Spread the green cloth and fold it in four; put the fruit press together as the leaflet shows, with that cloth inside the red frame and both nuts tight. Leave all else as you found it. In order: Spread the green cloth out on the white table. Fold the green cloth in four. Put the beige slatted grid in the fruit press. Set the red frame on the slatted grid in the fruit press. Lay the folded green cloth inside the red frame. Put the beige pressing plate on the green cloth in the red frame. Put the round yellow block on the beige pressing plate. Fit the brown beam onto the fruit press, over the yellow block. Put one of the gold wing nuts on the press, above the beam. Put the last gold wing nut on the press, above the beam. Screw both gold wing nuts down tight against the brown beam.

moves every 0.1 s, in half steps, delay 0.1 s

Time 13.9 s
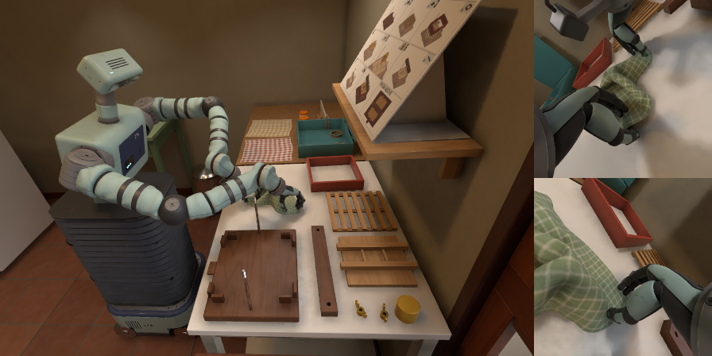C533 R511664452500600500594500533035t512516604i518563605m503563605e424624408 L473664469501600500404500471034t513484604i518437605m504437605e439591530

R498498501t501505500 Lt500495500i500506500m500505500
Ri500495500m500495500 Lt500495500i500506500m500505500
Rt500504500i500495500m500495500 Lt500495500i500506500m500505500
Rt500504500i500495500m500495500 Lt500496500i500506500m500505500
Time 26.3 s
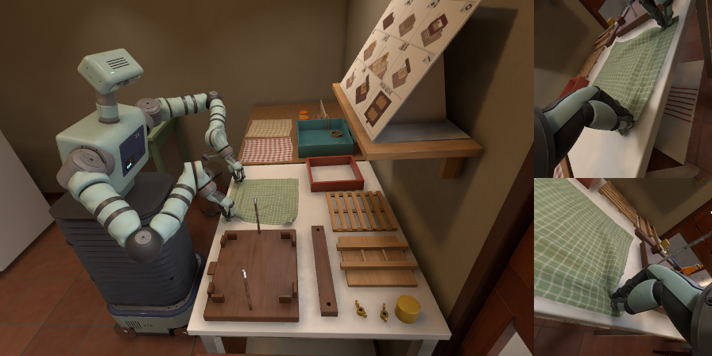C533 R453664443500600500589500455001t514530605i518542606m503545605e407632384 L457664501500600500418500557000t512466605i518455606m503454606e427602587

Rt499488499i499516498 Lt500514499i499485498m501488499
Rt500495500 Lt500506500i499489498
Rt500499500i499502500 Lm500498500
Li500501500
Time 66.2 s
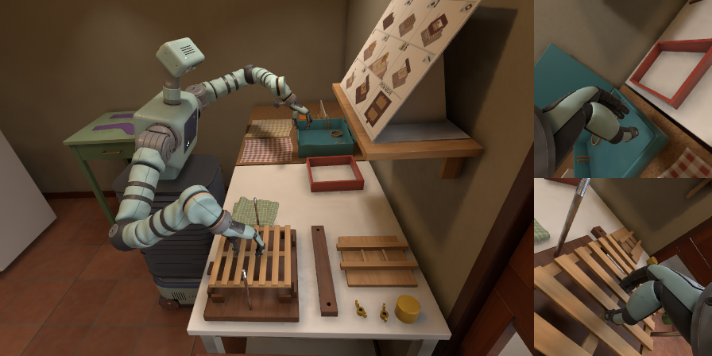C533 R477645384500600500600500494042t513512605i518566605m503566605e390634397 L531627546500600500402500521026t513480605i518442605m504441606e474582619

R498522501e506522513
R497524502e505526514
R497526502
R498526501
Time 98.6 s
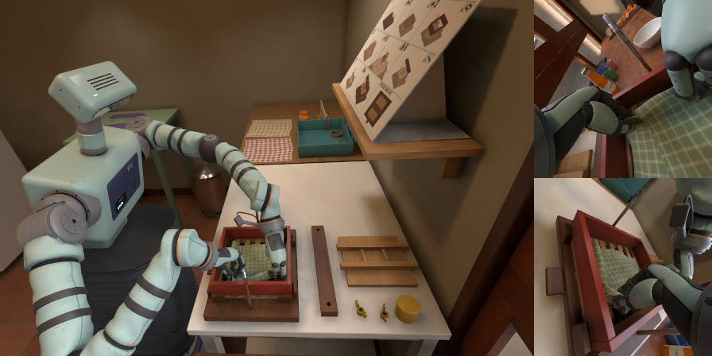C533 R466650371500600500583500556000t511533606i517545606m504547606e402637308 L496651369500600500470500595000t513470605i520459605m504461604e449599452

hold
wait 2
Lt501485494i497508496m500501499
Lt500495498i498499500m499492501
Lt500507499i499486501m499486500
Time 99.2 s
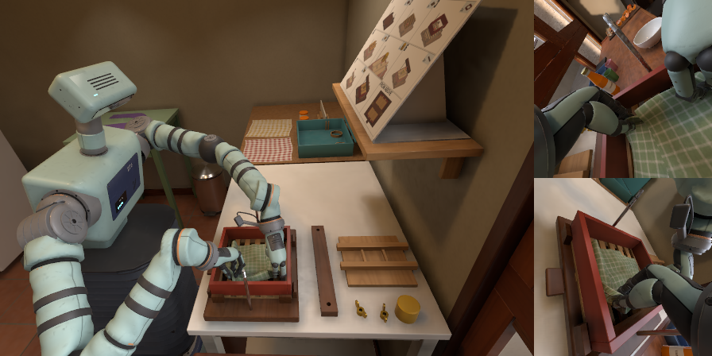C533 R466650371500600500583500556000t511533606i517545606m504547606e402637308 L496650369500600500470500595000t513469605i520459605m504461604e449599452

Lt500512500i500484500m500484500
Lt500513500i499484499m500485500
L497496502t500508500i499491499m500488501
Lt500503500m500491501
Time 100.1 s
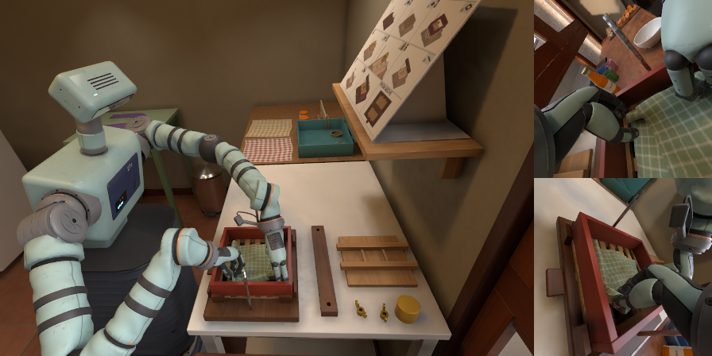C533 R466650371500600500583500556000t511533606i517544606m504547606e402637308 L496650369501600500470500595029t513481605i517440605m504441605e449599452

Rt503517494i500488496m500495498 Lm499493501
Rt502505498i501499499m500502499 Lm499492501
Rt502491499i501511500m500510500
Rt501486499i500515500m500513500
Rt501484499i499515499 L497494499
Rt500491499i499508499 Lm499492501
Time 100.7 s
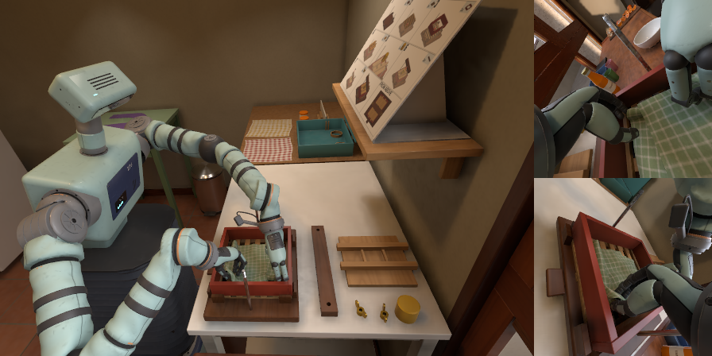C533 R465650371500600500583500556019t513525605i518555606m504557605e402637308 L496650369501600500470500595029t513481605i517440605m504441605e449599452

L497496499
hold
Ri500499500 L497482499
L497458499
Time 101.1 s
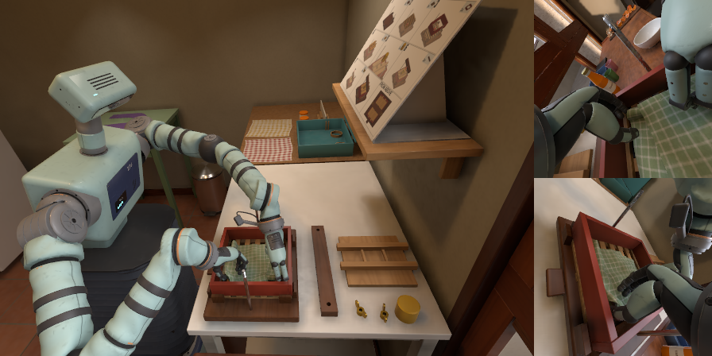C533 R465650371500600500583500556029t513519604i517560605m504560605e402637308 L496650369501600500470500595029t513481605i517440605m503440605e449599452

L503444508500496500500t500506500i500494500m499488500
L512446521500492500500t500511500i500489500m500484499
R498482504 L521458534500484500500t500516500i500484500
R498462504 L532472546500472500500t500518500i500483500m501490500
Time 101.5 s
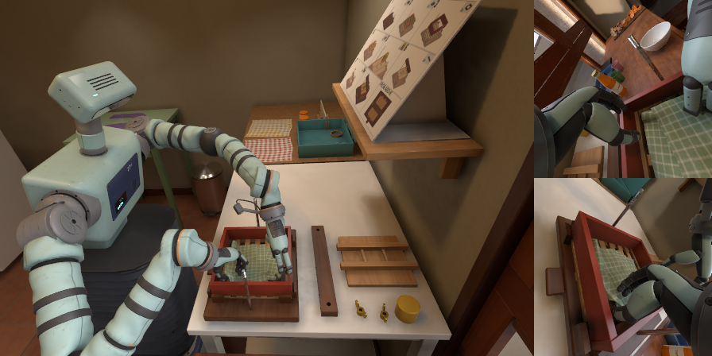C533 R466650371500600500583500556028t513519604i517559605m504560605e402637308 L498640371501600500466500594048t513488605i518432605m503424605e450594454

R500448507500502500500 L538480552500466500500t500517499i500487500m501491500e510474532
R507444514500506500500 L541484557500466500500i500492500e509474530
R514448524500514500500 L542488558500466500500i500495500m500496500
R521458534500524500500 L542490558500464500500i500497500
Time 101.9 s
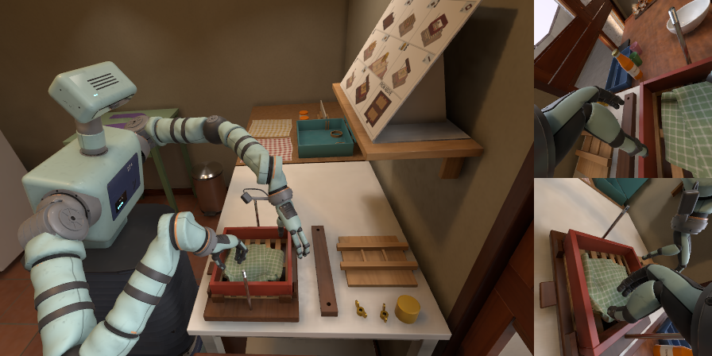C533 R467640373500600500585500553028t513519604i517559605m504560605e408630307 L507636383500600500443500582079t513507604i518416605m504414605e453587462

R526466541500528500500 L542494558500464500500
R529468546500530500500 L544496557500466500500
R528468548499532498500e567470544 L543500555500466500500
R528470548499532498500 L541502557502466499500
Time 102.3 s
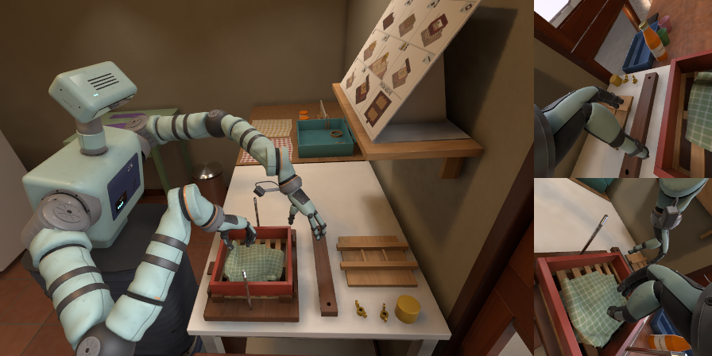C533 R473633382499600500595501533028t513519604i517559605m504560605e421620312 L518636395500600500423500564081t513508604i518413605m503413605e454584468

R526472545502528499500 L540506555502466499500
R523474540502526499500 L543508555499464498500
R515480529502518499500 L543512555499464498500
R505488514500508500500 L541512557502466499500
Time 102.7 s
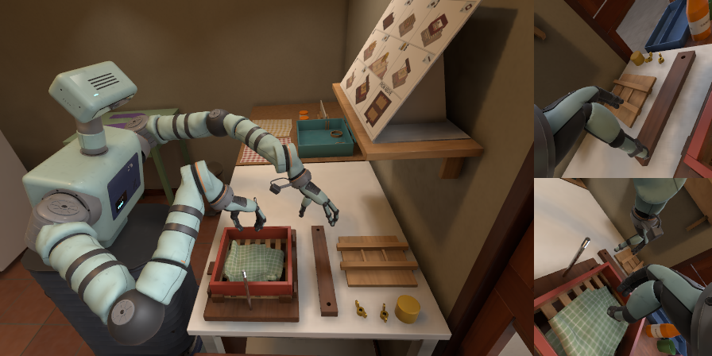C533 R479627391500600500599500512028t513519604i517559605m504560605e433612322 L528638407500600499409500541081t513508604i518413605m503413605e455584470

L537512550500468500500
L529510543500472500500
L520504532502480499500
L506500515
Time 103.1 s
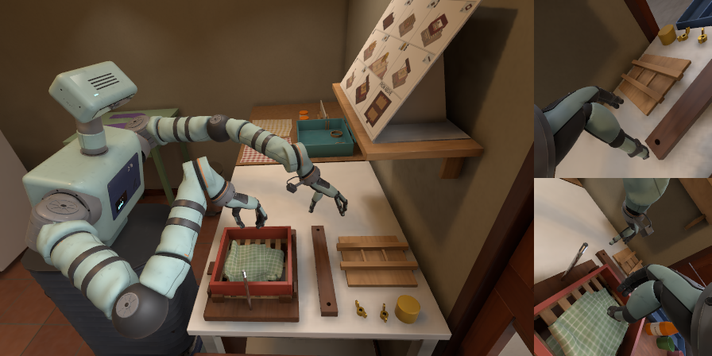C533 R480627392500600500599500510028t513519604i517559605m504560605e435610323 L537641417500600500402500519081t513508604i518413605m503413605e455588468

hold
hold
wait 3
L493496505
hold
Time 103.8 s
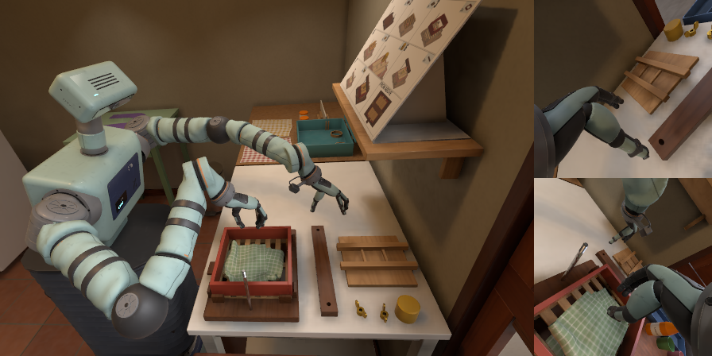C533 R480627392500600500599500510028t513519604i517559605m504560605e435610323 L537642418500600500401500517081t513508604i518413605m503413605e454589467

hold
hold
B502497500
B509488499
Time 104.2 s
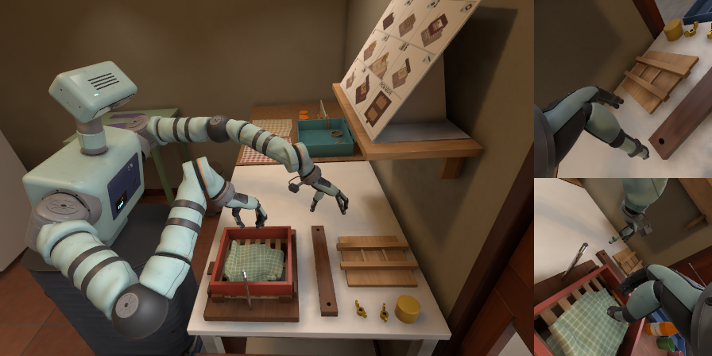C533 R480627392500600500599500510028t513519604i517559605m504560605e435610323 L537642418500600500401500517081t513508604i518413605m503413605e455589467

B519477498
B527467497
B532460497
B535457497
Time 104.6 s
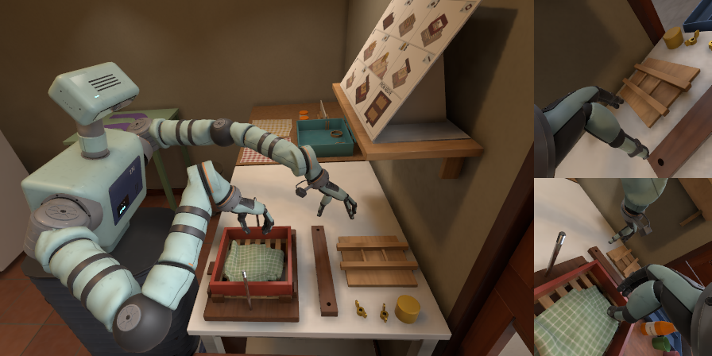C533 R486626382500600499600500510028t513519604i517559605m504560605e441611313 L543641409500600500402500518081t513508604i518414605m503413605e462590456

B534458496
B530463496
R493492507 B523472498
B514483499
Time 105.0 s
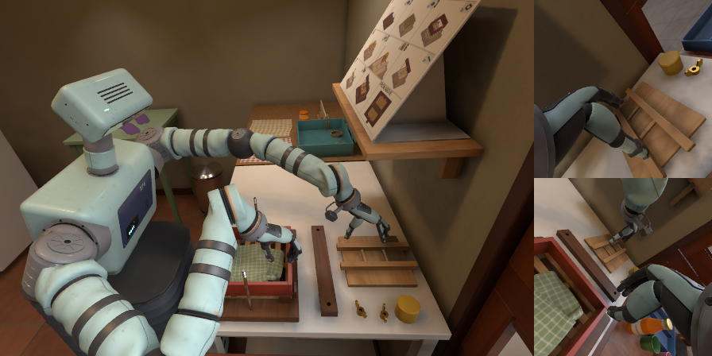C533 R500627360499600500600501509028t513519604i517559605m504560605e454610293 L558642386500600501402500519081t513508604i518414605m503413605e476589437

R494492512499500498500
R492492510
hold
hold
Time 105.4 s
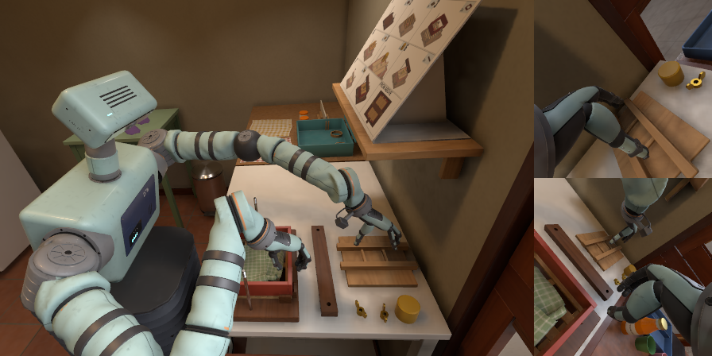C533 R503627357500600500600500508028t513519604i517559605m504560605e458610289 L561642382500600500402500519081t513508604i518414605m503413605e479588433

hold
hold
hold
hold
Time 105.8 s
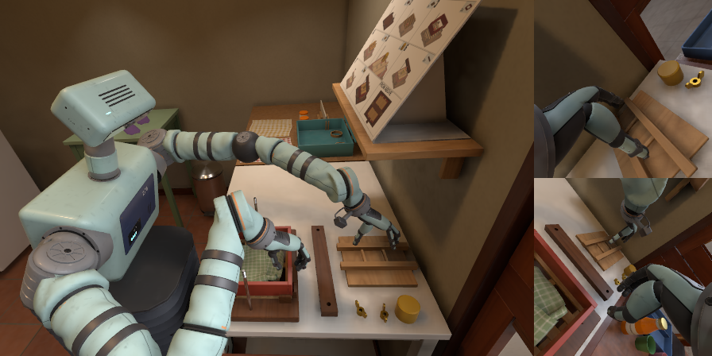C533 R503627356500600500600500508028t513519604i517559605m504560605e457611289 L561642381500600500402500519081t513508604i518414605m503413605e479589432

hold
hold
R498502501e501494497 L496502501
R501516502e502466482 L496520501e510550508
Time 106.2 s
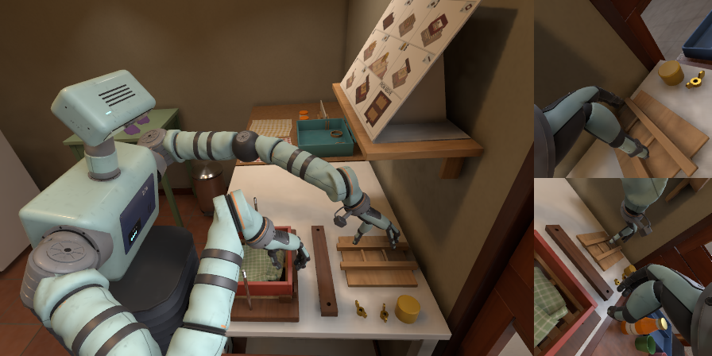C533 R503627357500600500600500508028t513519604i517559605m504560605e457610288 L561642382500600500402500519081t513508604i518414605m503413605e479589432

R501530502e505454475 L495536503501500502500e520588522
R501534502501500502500e508466480 L499540506e524600525
R499524503e508476487 L501524504e521590520
R494506502500500500500e503472493 L498500504499500498500e508568509
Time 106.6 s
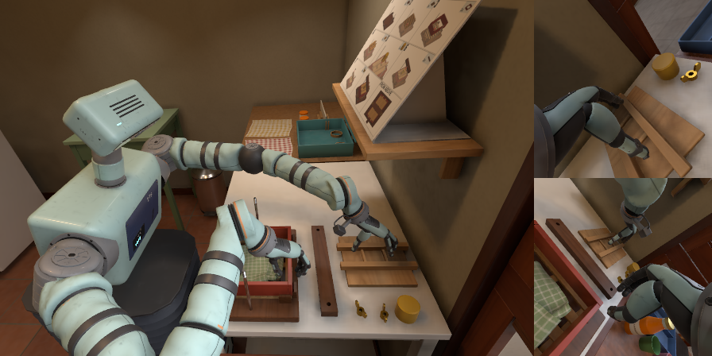C533 R503634356500600500600500508028t513519604i517559605m504560605e458603284 L561649381499600501402499519081t513508604i518414605m503413605e483604436

R491490501499500498500e496476498 L492486503e498538497
Re498490501 L489486502501500497500e494512492
Le496502491
hold
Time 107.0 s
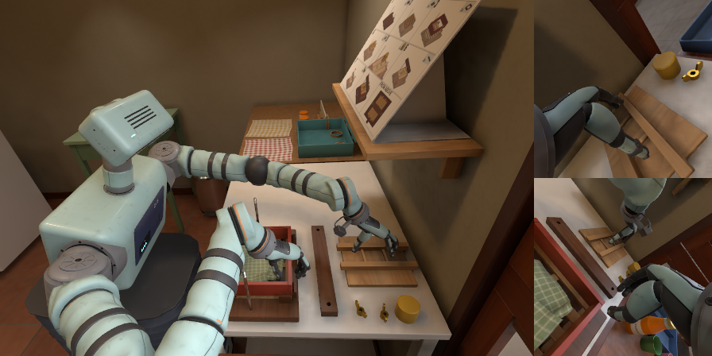C533 R503634356500600500600500508028t513519604i517559605m504560605e457597283 L561649382500600500402500519081t513508604i518414605m503413605e484613438

L499502503
R508490494 L505498511500496500500
R518476480 L515490526498488501500
R531466464 L520490532498484501500
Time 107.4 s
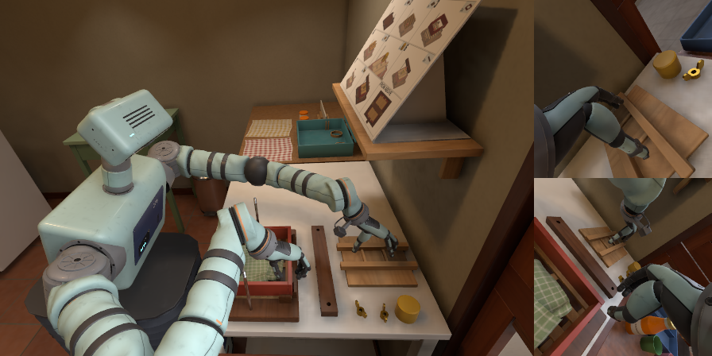C533 R504634356500600500600500508028t513519604i517559605m504560605e457597283 L562650383500600501402500518081t513508604i518414605m503413605e484613438

R545458449 L519498531500484500500
R554468441 L512510521500488500500
R557484439 L502520511
R550496446 L497518507
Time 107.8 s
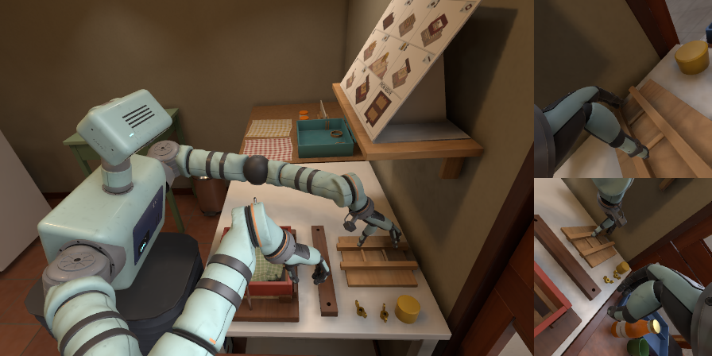C533 R513627345499600500600501508028t513519604i517559605m504560605e453596279 L566650388499600500400499507081t513508604i518414605m503413605e484612436

R538502459501498497500 L496506505
R520502476 L495498503
R504500492
R498498501
